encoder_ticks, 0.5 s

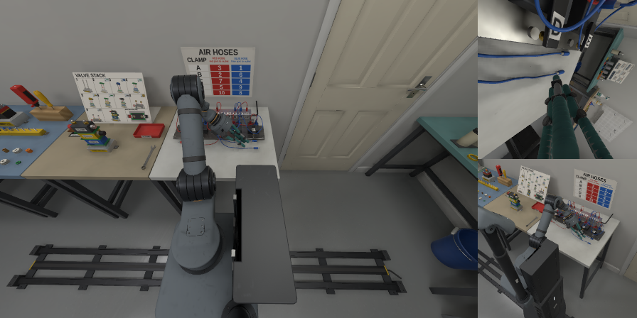R joints 84 -2 43 102 -73 70 -30, -84 -524 906, -70 4 -71, -41 -84 36, 21. Torso joints 720. Base. Head -89 52. Camera -59 94 1547, 1 -62 -79, -100 -1 0
3008,2029,2532,3209,1223,2848,1705,21,720,0,0,2048,1031,2640

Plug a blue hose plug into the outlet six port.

3049,2041,2541,3266,1151,2752,1761,21,720,0,0,2048,1032,2640
